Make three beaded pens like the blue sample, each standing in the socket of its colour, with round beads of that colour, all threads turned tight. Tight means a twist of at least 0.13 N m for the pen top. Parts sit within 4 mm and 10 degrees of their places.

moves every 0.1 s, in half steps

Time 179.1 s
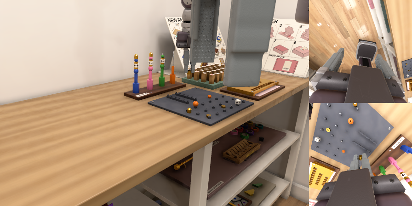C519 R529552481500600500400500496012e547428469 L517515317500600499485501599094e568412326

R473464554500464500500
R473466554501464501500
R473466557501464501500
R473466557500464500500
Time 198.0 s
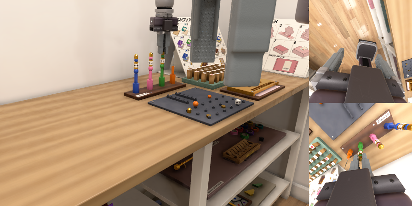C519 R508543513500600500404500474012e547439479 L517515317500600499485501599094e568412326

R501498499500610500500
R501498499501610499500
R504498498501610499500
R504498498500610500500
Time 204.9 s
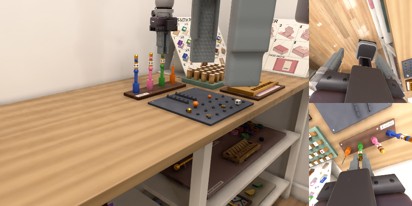C519 R508543514500600499417500444012e548440479 L517515317500600499485501599094e568412326

hold
R501498499500500500496
R503498497500526500500
R503498497501570499500
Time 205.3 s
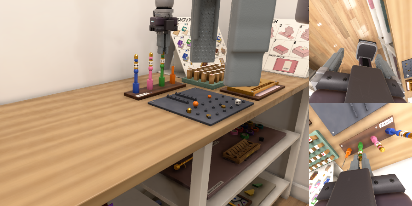C519 R508543513500600499410500457012e548440479 L517515317500600499485501599094e568412326

R501498499501598499500
R501498499500608500500
R504498498500610500500
R504498498501610499500
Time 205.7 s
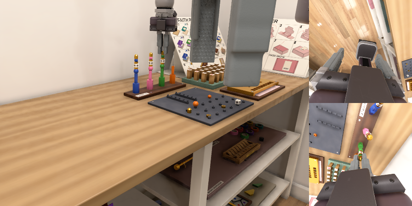C519 R508543513500600499403500525012e548440479 L517515317500600499485501599094e568412326

R504498498501610499500
R503498497500612497500
R503498497499612499500
R503498497500608500500
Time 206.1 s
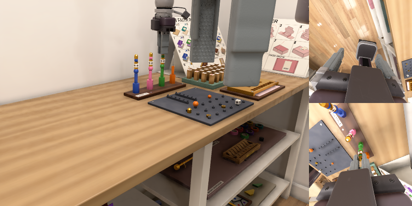C519 R508543513500600499463501593012e548440479 L517515317500600499485501599094e568412326

R504498498500610500500
R503498497499612499500
R501498499500610497500
R501498499501610499500
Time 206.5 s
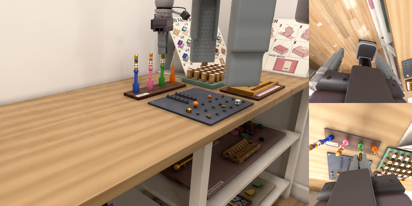C519 R508543513501600499543500590012e548440479 L517515317500600499485501599094e568412326

R501498499500610500500
R504498498500610500500
R504498498500610500500
R503498500501612499500
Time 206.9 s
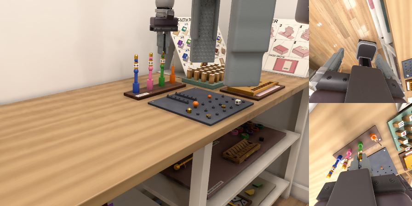C519 R508543513500600499596501528012e548440479 L517515317500600499485501599094e568412326

R501498499501610499500
R503498497500610500500
R503498497500612500500
R503498500500608500500
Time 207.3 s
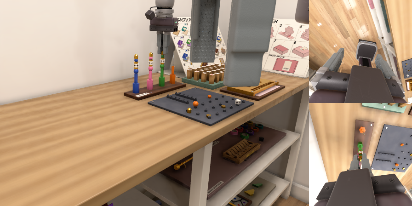C519 R508543513500600499586500448012e548440479 L517515317500600499485501599094e568412326

R501498499501608499500
R503496497501610499500
R503496497500612500500
R501498499500610500500
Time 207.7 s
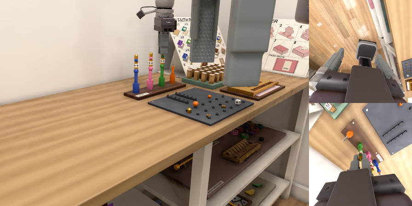C519 R508543514500600500520500402012e548439479 L517515317500600499485501599094e568412326

R503498500500610500500
R503496497500608500500
R503496497501586499500
R501496499501542499500
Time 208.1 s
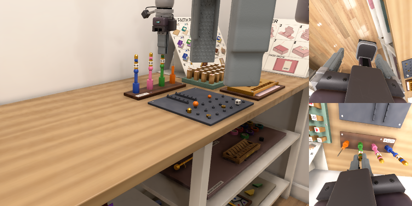C519 R508543513500600500453500412012e548439479 L517515317500600499485501599094e568412326

hold
hold
R504498498500498500510
hold
